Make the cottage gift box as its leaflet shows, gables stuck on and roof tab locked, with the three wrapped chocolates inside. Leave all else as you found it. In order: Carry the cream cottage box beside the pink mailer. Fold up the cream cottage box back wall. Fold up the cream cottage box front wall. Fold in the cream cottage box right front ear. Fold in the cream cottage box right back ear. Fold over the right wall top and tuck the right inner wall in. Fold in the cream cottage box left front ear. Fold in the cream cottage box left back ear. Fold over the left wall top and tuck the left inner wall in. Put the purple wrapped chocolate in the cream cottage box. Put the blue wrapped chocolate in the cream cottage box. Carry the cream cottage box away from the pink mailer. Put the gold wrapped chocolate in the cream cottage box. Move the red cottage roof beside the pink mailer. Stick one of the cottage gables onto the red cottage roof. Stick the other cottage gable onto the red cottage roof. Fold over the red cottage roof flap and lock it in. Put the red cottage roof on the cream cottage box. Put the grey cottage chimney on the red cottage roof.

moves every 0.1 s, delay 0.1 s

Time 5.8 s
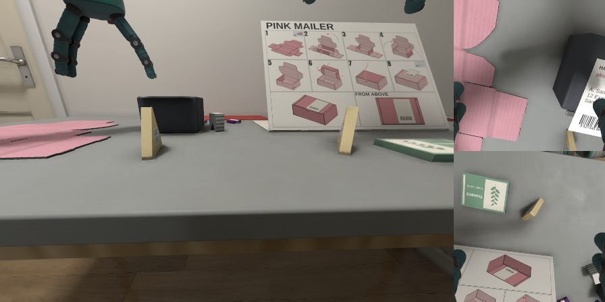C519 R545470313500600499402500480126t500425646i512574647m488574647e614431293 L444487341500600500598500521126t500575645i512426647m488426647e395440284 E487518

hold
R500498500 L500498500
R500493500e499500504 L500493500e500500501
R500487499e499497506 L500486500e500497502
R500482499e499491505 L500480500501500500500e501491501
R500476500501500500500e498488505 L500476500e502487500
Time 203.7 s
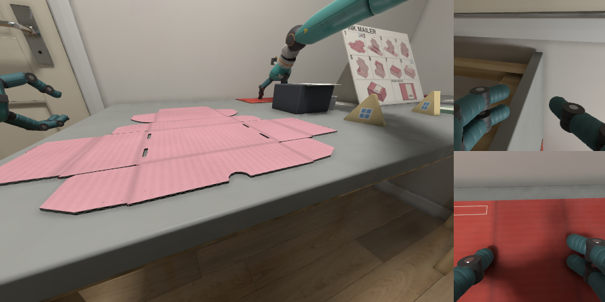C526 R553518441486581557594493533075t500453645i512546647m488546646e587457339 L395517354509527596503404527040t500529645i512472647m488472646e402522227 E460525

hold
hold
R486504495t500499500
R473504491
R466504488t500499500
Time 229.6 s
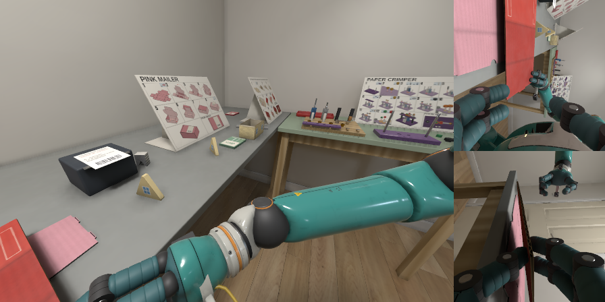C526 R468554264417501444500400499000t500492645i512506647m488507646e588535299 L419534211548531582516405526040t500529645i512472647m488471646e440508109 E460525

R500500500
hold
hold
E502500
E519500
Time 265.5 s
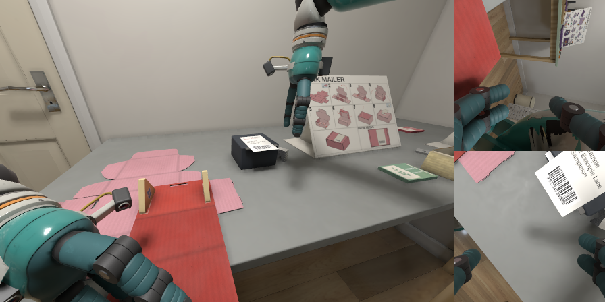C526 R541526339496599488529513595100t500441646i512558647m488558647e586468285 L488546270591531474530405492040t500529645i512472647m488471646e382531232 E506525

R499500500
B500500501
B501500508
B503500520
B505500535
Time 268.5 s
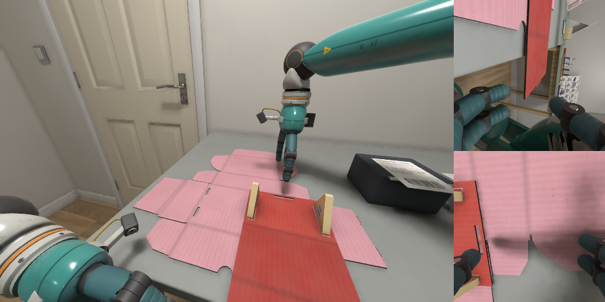C526 R540553339497599488527513595100t500441646i512558647m488558647e582482285 L488558270592530474529405492040t500529645i512472647m488471646e385534229 E506525

hold
Rt500497501i500492500m500491500
Rt500499501i500484501m500484501
Rt500492498i500485501
Rt500485496i500484500m500484500
Ri500484499m500484499
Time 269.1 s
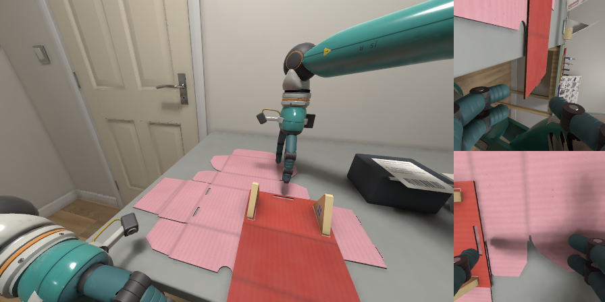C526 R540553339497599488527512595090t500438646i512545648m488545647e582482285 L488558270592531474529405492040t500529645i512472647m488472646e385534229 E506525

Rt500490497i500484498m500484498
Rt500492497i500484497m500484497
Rt500493497i500485496m500485496
Rt500494498i500485496m500485496
Rt500495499i500486495m500486495
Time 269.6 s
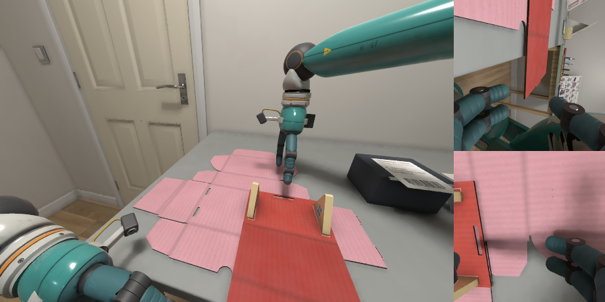C526 R540553339497599488527512595085t500420641i512522645m488522644e582482285 L488558270592531474529405492040t500529645i512472647m488472646e385534229 E506525

Rt500496499i500486494m500486494
Rt500495497i500486493m500486493
Rt500493497i500487493m500487493 L501501500t500498500i500502500m500502500
Rt500495497i500488492m500488492 L508503500500500501500t500497500i500503500
Rt500496497i500488491m500488491 L515506500t500499500i500502500m500502500
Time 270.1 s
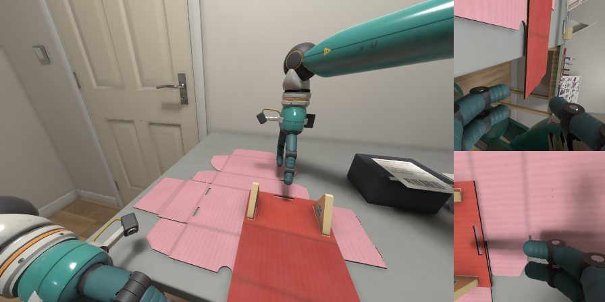C526 R540553339497599488527512595072t500412637i512501636m488501635e582482285 L488558270592531474529405492039t500529645i512472647m488472646e385534229 E506525

Rt500494496i500489491m500489491 L517506499t500497499i500503499m500503499
Rt500497497i500489490m500490490 L516506498t500501500i500499500m500501500
Rt500498498i500490490m500490490 L515505497t500501500i500499500
R500502500t500498498i500491489m500491489 L513504496
R500510500t500499499i500494491m500493490 L510504497
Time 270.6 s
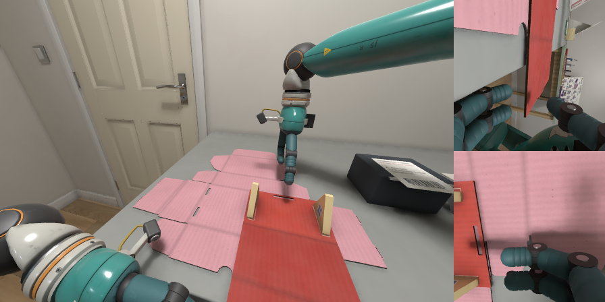C526 R540553339497599488527512595061t500406633i512484622m488484621e582482285 L496561269591531474530405492035t500527645i512474646m488474646e390538231 E506525

R501519500i500496492m500496492 L508503498
R501523500i500498494m500498494 L505502499
R500523500i500499494m500499494
R500519500i500500495m500500495
R500512500i500500495m500500495
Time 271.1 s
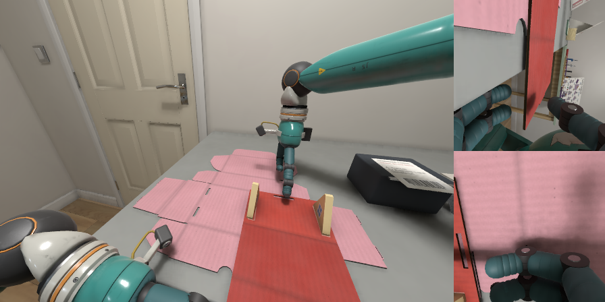C526 R540562339497599488527512595056t500405632i512477609m488477609e580487285 L500562268591531474530405492036t500527645i512474646m488474646e392539232 E506525

R501507500i500500495m500500495
R500506500i500500495m500500495
R500505500i500501495m500501495
R500505500t500502502i500501495m500501495
Rt500504504i500501496
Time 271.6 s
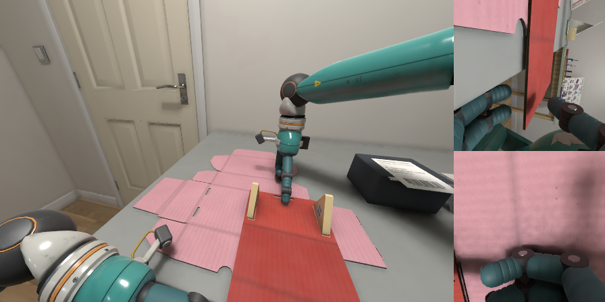C526 R540566339497599488527513595057t500403631i512478601m488478601e579489285 L500562268591531474530405492036t500527645i512474646m488474646e392539232 E506525

Rt500507506
Rt500508506
Rt500508506
Rt500508505 Lt500497500i500504500m500504500
R500505500t500507504 Lt500496500i500505500
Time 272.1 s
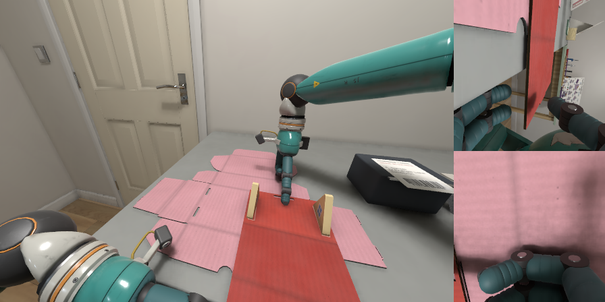C526 R540566339496599486527514595056t500405633i512478597m488478597e578490285 L500563268591531474530405492036t500527645i512474646m488474646e392539232 E506525

R500507500t500504502 Lm500504500
Rt500504502 Lt500496500i500505500m500504500
Lt500496500i500505500m500504500
Li500505500m500504500
Rt500506505 Lt500496500i500505500m500504500
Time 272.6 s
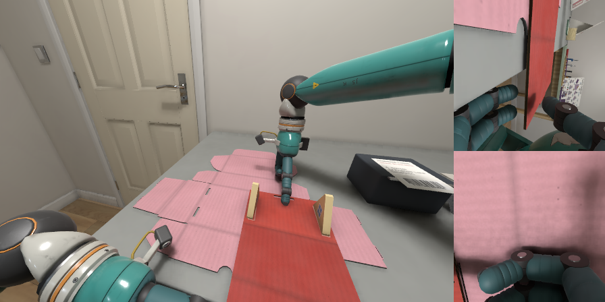C526 R540567339496599486527515595058t500404631i512478597m488478597e578490285 L500563268591531474530405492023t500521645i512481646m488480646e392539232 E506525

Rt500507506 Lt500496500i500505500m500504500
Rt500507507 Li500505500m500504500
Rt500508507 Lt500496500i500505500m500504500
Rt500508506 Li500505500m500504500
Rt500506504 Lt500496500i500505500m500504500
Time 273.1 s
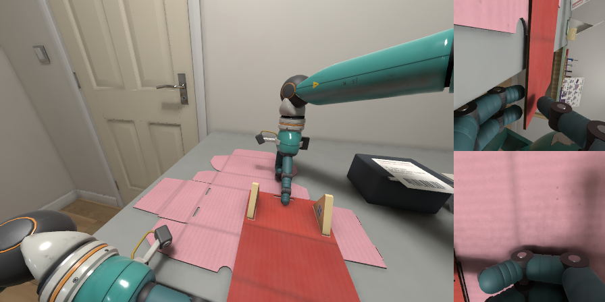C526 R540567339496599485527515595057t500404633i512478597m488478597e578490285 L500563268591531474530405492011t500516645i512488647m488486646e392539232 E506525

Rt500503501 Lt500496500i500505500m500504500
Rt500500499 Li500505500m500504500
Rt500499498 Lt500496501m500504500
Rt500502500 L500499500t500496500i500500499m500505500
Rt500505503 L500490501493500502500t500501500i500500499m500505500
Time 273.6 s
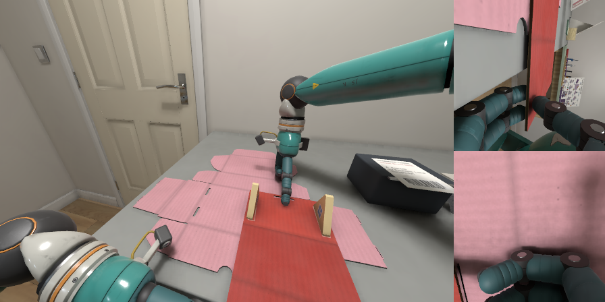C526 R540567339496599486527515595060t500401630i512478597m488478597e578490285 L500562268591531474530405492002t500511646i512493647m488492646e392539232 E506525

Rt500510507 L501480503483500504500t500494497i500508497m500504498
Rt500512509 L502473505477500505500t500486493i500515494m500510495
Rt500511509 L502471507474499505500t500478488i500519491m500514492
L503471511472498505500
R501505501t500511509 L503472513471498505500i500518491m500515492
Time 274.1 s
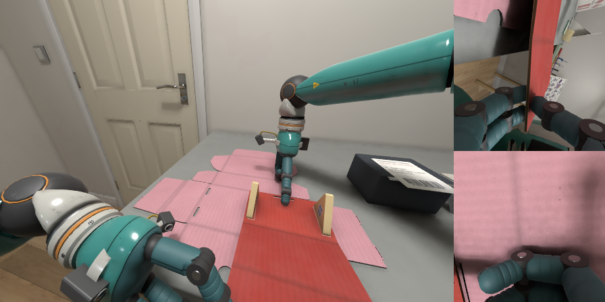C526 R540567339496599486527515595058t500403632i512478597m488478597e578490285 L500550270589527464538411526000t500509644i512494646m488494646e392536241 E506525

Rt500511509 L504475515471498504500t500481490
Rt500511508 L504480515471497503500
Rt500510506 L505482517470495503500
Rt500504503 L505483518467493504500
Rt500502501 L506486520464491505500
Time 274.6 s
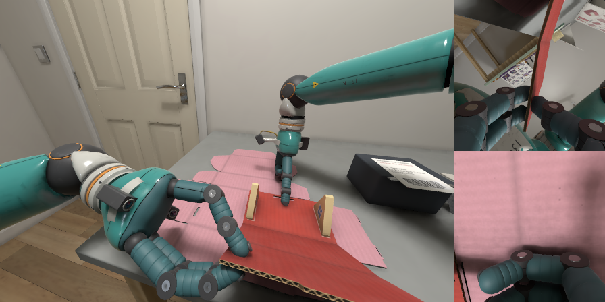C526 R540567339496599485527516595057t500404633i512478597m488478597e578490285 L503537278590511458540442571000t500509644i512496646m488493646e395534251 E506525

Rt500500499 L506490522463489506500i500515493
Rt500499498 L507493524462487508500
L507498525462486510500
Rt500504502 L507502524462486512500e493492506
Rt500508506 L507503523463487513500
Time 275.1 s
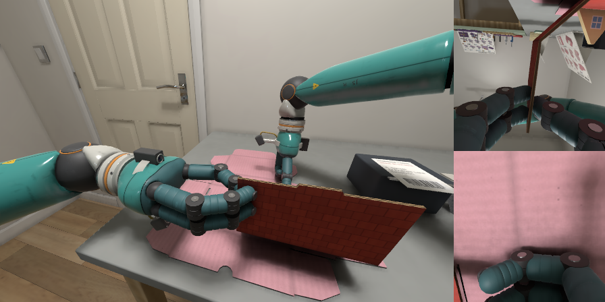C526 R540567339496599486527514595061t500401629i512478597m488478597e578490285 L506532290597501475525510596000t500509645i512495646m488494645e394532254 E506525

Rt500513509 L507505523464488514500
Rt500513509 L506506524464489516500
Rt500514509 L506507524465491516500
Rt500513509 L506508524466493516500
L506509523467495515500t500479488i500517492m500513494
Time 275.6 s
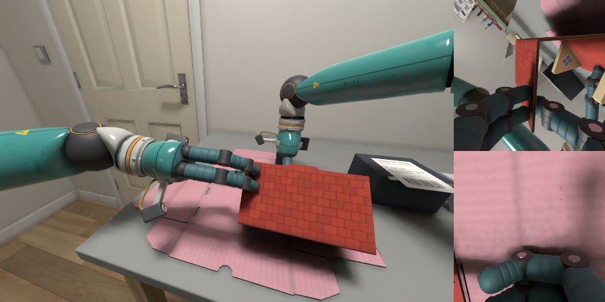C526 R540567339496599486527515595057t500404632i512478597m488478597e578490285 L510534302598517488496572570000t500510645i512495646m488495645e390520266 E506525

Rt500512509 L506508523469496514500
L505508522472497512500
L505508522475499510500
Rt500510507 L504508521478500508500
Rt500510506 L504507521482499507500
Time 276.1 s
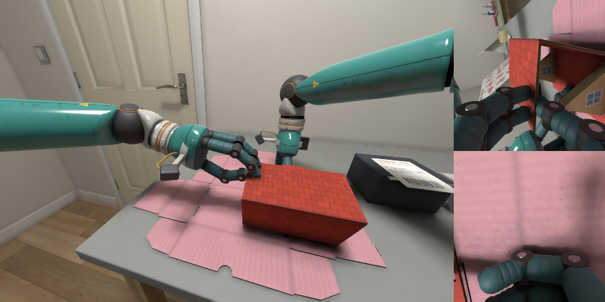C526 R539567339496599485527515595057t500405633i512478597m488478597e578490285 L513538313593530478475594523000t500510645i512495646m488495645e397507282 E506525

Rt500509505 L504507519484499506500
Rt500507504 L503507517486500504500
Rt500507504 L502508515489500503500
Rt500508505 L501508512491500503500
Rt500509506 L500505507494500502500
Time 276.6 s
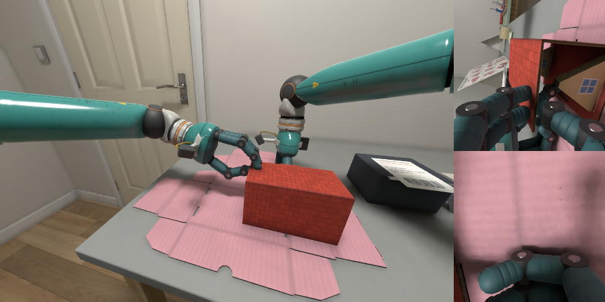C526 R539567339496599486527515595058t500403631i512478597m488478597e578490285 L516541322591530471468595497000t500510645i512495646m488495645e408506289 E506525

Rt500510507 L499503503
hold
Rt500511508
hold
Rt500510508 L498502498
L498502496499501501500
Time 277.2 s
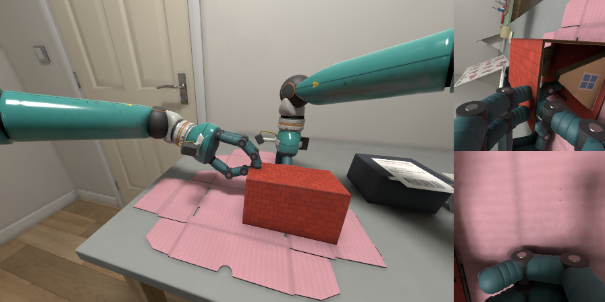C526 R539567339496599486527515595057t500405633i512478597m488478597e578490285 L516542323591530470467594493000t500510645i512496646m488495645e411506290 E506525

Rt500509507 L497503494498501501500
Rt500508505 L497502494498500501500
Rt500505503 L498502496
Rt500503501 L498502498
Rt500502501 Lt500478487i500515493m500512494
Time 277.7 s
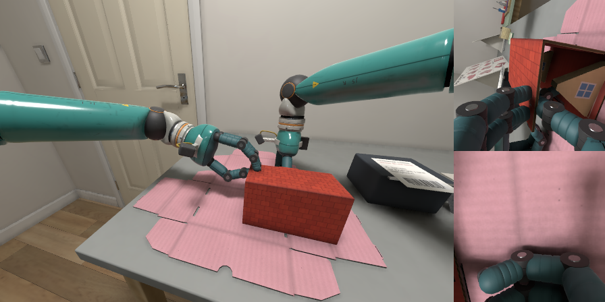C526 R539567339496599485527515595058t500404632i512478597m488478597e578490285 L515542321590530469466593490000t500510645i512496646m488495645e409506290 E506525

Rt500503501
Rt500514509i500506515m500506515
R501502500t500533515i500558549m500558549 L499500499
R501500500t500534515i500558546m500558546 L499499499
R502502502t500531512 L499499500
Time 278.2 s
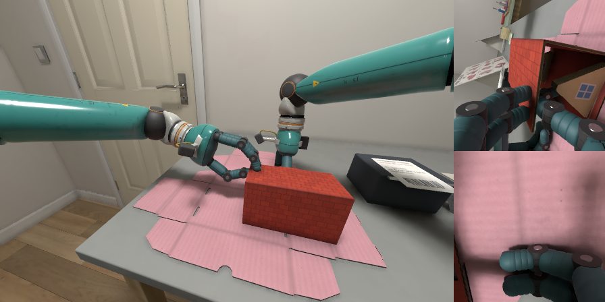C526 R539565339496599486527514595063t500414638i512495629m488495629e578490286 L515542321590530469466593491000t500510645i512496646m488494645e409506290 E506525

R505512503t500519504
R506512507t500514503
R506510508t500512502
R508505516t500511501
R511499525t500515500
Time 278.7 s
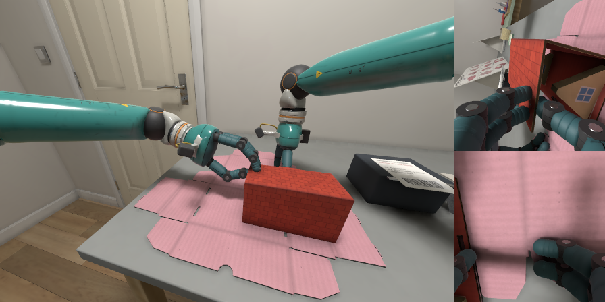C525 R539562340496599488527513595057t500438645i512513639m488512639e580487286 L515542321590530469466593491000t500510645i512496646m488494645e409506290 E506525

R510485524t500518500
R506469517t500517500
R501455505t500502500i500505501m500505501
R499450494502500500500t500501500i500497500m500497500
R496455485503500499500t500505500i500501500m500501500
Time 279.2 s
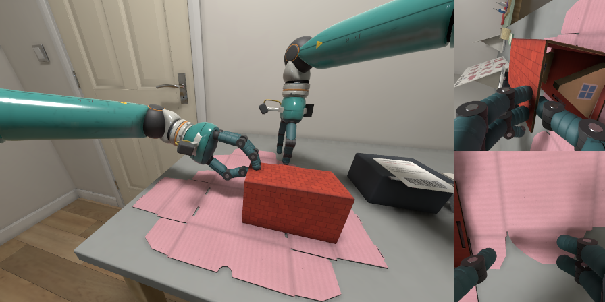C526 R542546347497599489527512595063t500456646i512536647m488536647e576480288 L515541321590530469466594491000t500510645i512496646m488494645e408505290 E506525

R494463478504500499500i500499500m500499500
R492476470t500510499i500496499m500496499
R491488463501500500500t500502500i500502500m500502500
R489495459
R489497458
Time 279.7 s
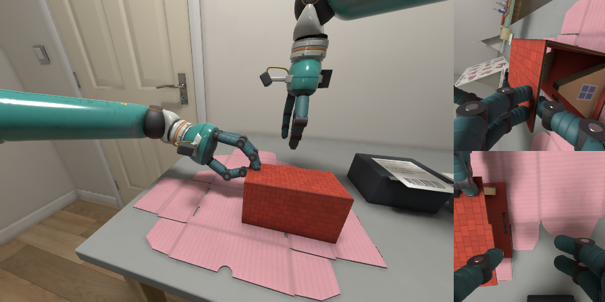C526 R538531332498600495528506596053t500464645i512534646m488534646e591470283 L515541321590530469466594491000t500510645i512496646m488494645e408505289 E506525

R488497458499500500500
R488497459t500499500 Lt500477486m500512495
R490500463
R492503468
R494504480
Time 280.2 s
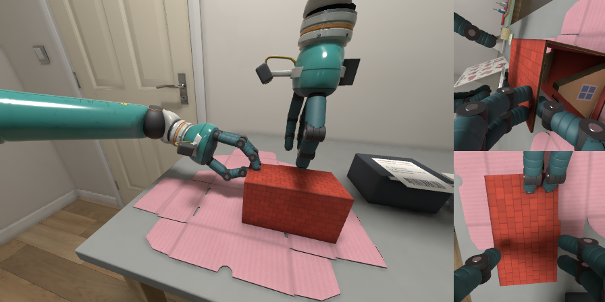C526 R532530310498600495528505596057t500462645i512537647m488536647e598469279 L515541321590530469466594491000t500510645i512496646m488494645e409505289 E506525

R498502492
R500501499
hold
hold
hold
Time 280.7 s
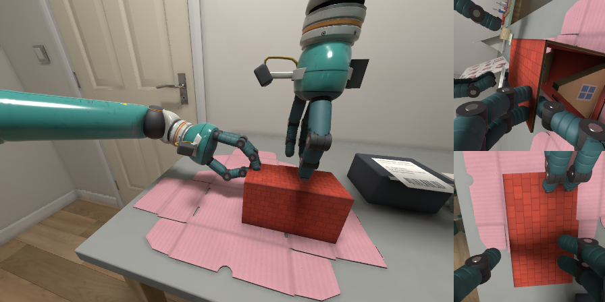C526 R531530307498600494528506596057t500462645i512537647m488536647e599470279 L515541321590530469466594491000t500510645i512496646m488494645e408505289 E506525

R498507499501500499500
R496513498503499499500
R497514498504499499500
R499512499505500499500
R499510499507500498500 Li500514494
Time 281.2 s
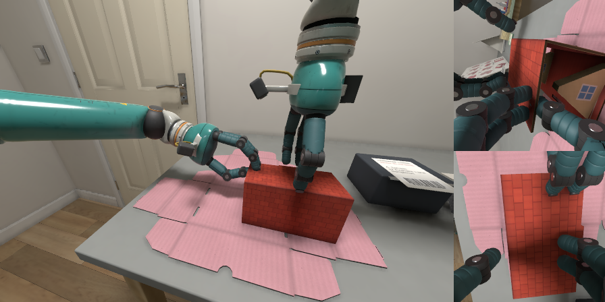C526 R530535306500600499527501596057t500462645i512537647m488536647e599472279 L515541321590530469466593491000t500510645i512496646m488494645e409505289 E506525

R499509499508500498500
R500508499509500498500
R501508499509500498500
R500505499
hold
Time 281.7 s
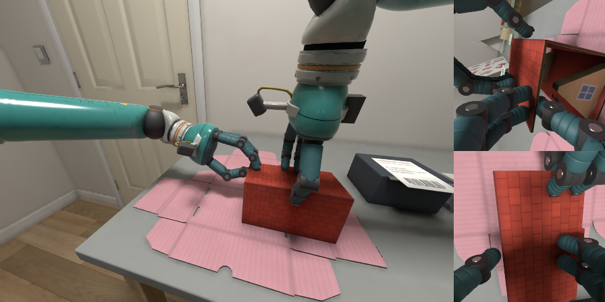C526 R530539306504599514526486595057t500462645i512537647m488536647e599473279 L515541321590530469466594491000t500510645i512496646m488494645e409505289 E506525

hold
R500500500500500500500
Lt500482490i500510496m500509497
L500500500t500494497i500504499m500503499
L500499500t500501500i500499500m500499500
L500498500t500502500i500498500m500498500
L500497500t500502500i500496500m500497500
L498497500t500503499i500496500m500496500
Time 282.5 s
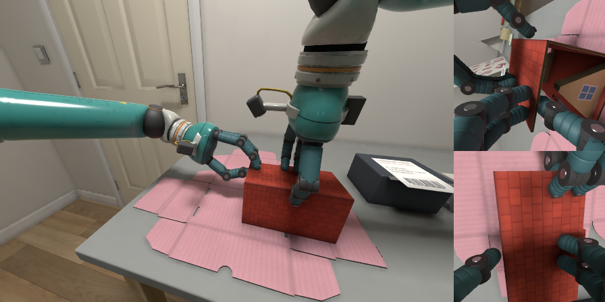C526 R529539306504599514527485595057t500462645i512537647m488536647e599473279 L515541321590530469465593491003t500513646i512494646m488492645e408505289 E506525

L494498502t500506499i500491500m500493500
Rm500501500 L489499503m500494501
L486499504
L482500505t500499500m500498501
L481500506
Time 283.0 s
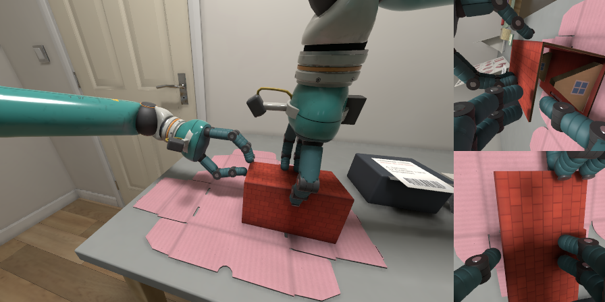C526 R529539306504599514527485595058t500462645i512537647m488537646e599473279 L510540322590530469465593491016t500519645i512485646m488485646e406504289 E506525

L487501503i500499500m500499500
hold
L500500500
hold
R500501500 L500500500t500505500i500495500m500495500
R500504501 L495498502t500513500i500487500m500486500
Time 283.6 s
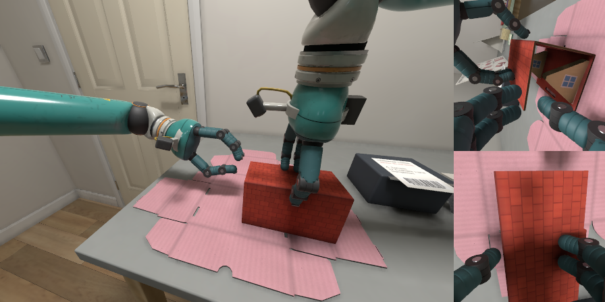C526 R529539306504599514527485595058t500462645i512537647m488537646e599473279 L505540323590530469465593491016t500517645i512484646m488484646e403503288 E506525

R501506502m500500501 L490497503t500521500i500479500m500479500
R501507502 L488496504t500525500i500475500m500475500
R501507502 L488496504t500527500i500473500m500473500
R500507502 L487496504t500521500i500477500m500477500
R500507501m500499500 L488496504t500514500
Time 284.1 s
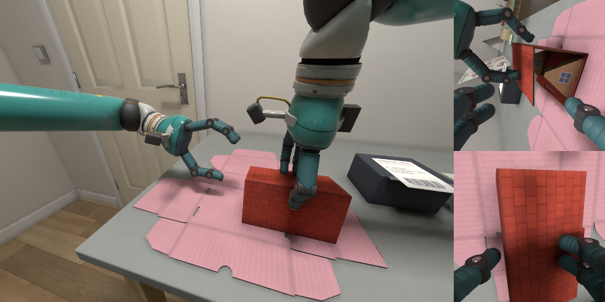C526 R530542307504599514526485595059t500462645i512537647m488538647e599475279 L500538325590530469465593491080t500549646i512453647m488453647e401502287 E506525

R500507501 L493498503
R500506501m500498500
R500504500500500500500
Rm500498499
hold
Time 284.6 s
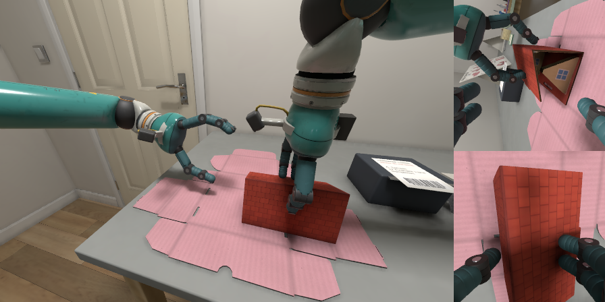C526 R530545307504599515527485595059t500462645i512537647m488538647e598476279 L497537326590530469465593491099t500559646i512442647m488442647e400501287 E506525

hold
R500503501m500498500
R501506502499500500500
R501508502
R500508501
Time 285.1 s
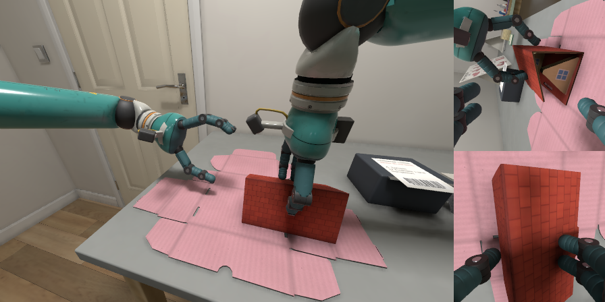C526 R530546308504599514527485595058t500462645i512537647m488537646e598477279 L497537326590530469465593491099t500559646i512442647m488442647e400501287 E506525

R500508500i500499500
R500507500
hold
R500502500
hold
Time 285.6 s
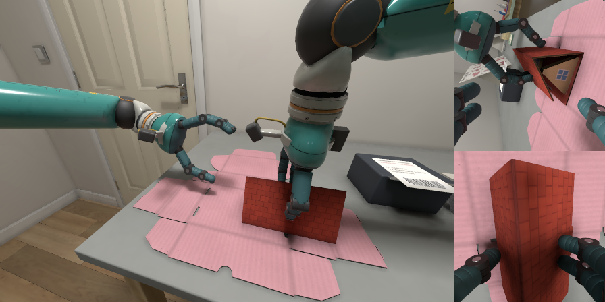C526 R530549308504599514526485595058t500462645i512537646m488537646e598479279 L497537326590530469465593491099t500559646i512442647m488442647e400501287 E506525

hold
R500503501
R501505502m500499500
R501506502499500500500
R500505501
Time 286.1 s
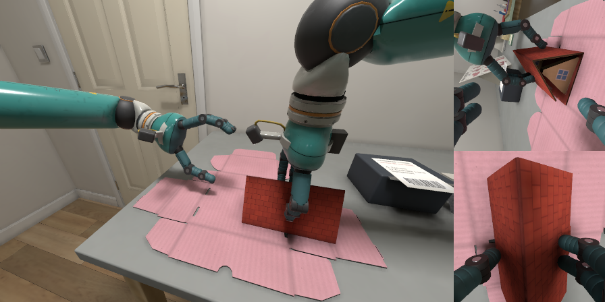C526 R530550309504599514526486595058t500462645i512537646m488537646e598479279 L497537326590530469465593491099t500559646i512442647m488442647e400501287 E506525

R500503501
hold
hold
hold
R500502500498500501500
R500503501497500501500m500500501
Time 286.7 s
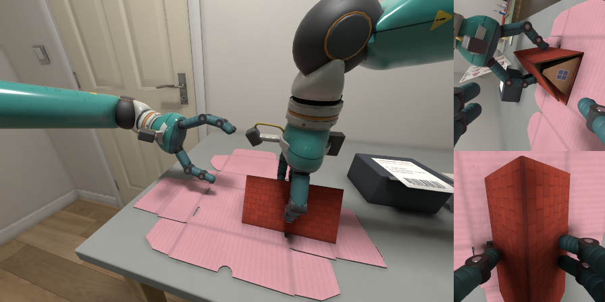C526 R530551309504599513526486595058t500462645i512537646m488537646e598480279 L497537326590530469465593491099t500559646i512442647m488442647e400501287 E506525

R500503502496500501500
R500503502496500501500
R500502500497500501500m500499500
hold
hold
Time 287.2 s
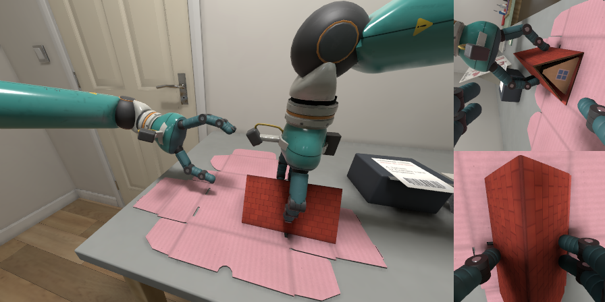C526 R530552309502600507527492596059t500462645i512537646m488538647e597481279 L497537326590530469465593491099t500559646i512442647m488442647e400501287 E506525

R501503501498500501500i500499501
R501505501496500501500m500498499
R500504501
Ri500498500
hold
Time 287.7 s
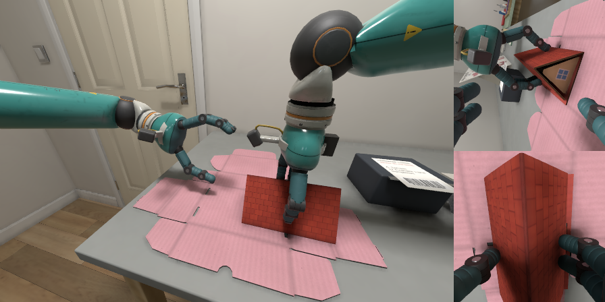C526 R530553310501600504527496596058t500462645i512537647m488537646e597482279 L497537326590530469465593491099t500559646i512442647m488442647e400501287 E506525

hold
R500502500497500501500
R501503501495500501500t500501500i500498499
R501502501497500501500
R500501501
hold
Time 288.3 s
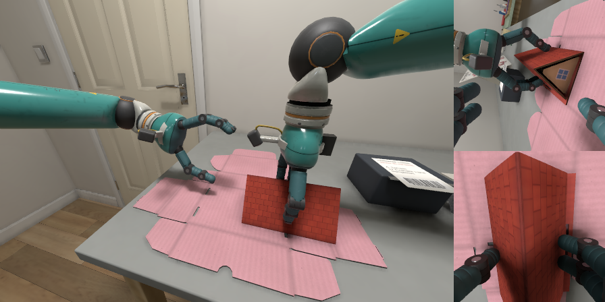C526 R531554310500600500527500596058t500461645i512537647m488537646e597482279 L497537326590530469465593491099t500559646i512442647m488442647e400501287 E506525

R500501500i500499500m500500501
hold
R500500500
R500498500
R500496500t500502500i500499500
R500495500
hold
